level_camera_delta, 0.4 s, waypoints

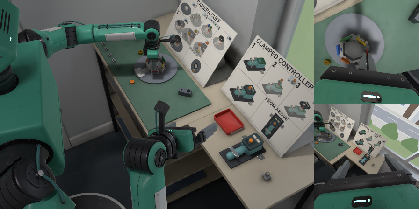R 60 709 524, 54 48 69, 83 -42 -36, 110. L -61 1096 1184, 0 100 0, -6 0 -100, 4. Base. Camera 2023, -3 76 65, 100 4 0

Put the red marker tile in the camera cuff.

R500500500500500500500 L500510500500500500496 B500500500
